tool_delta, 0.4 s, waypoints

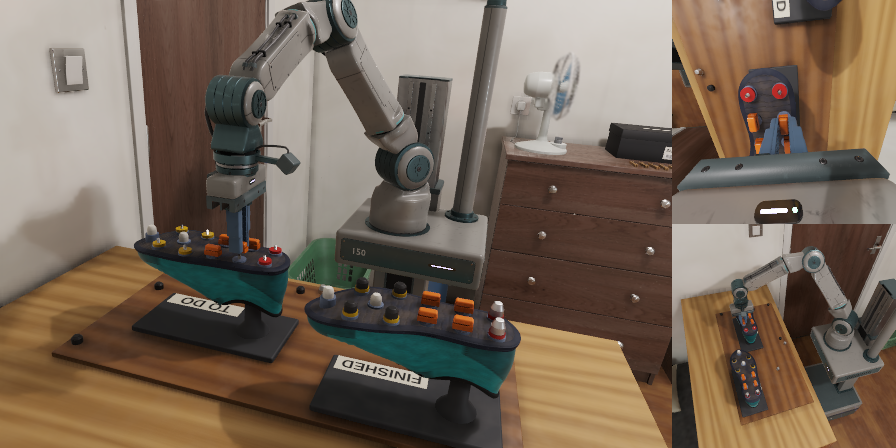R -138 314 714, 1 100 1, -27 1 -96, 12. Base. Camera 1334, 2 36 93, 100 -6 0

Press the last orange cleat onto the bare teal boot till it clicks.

R500500513500500500488 B500500500
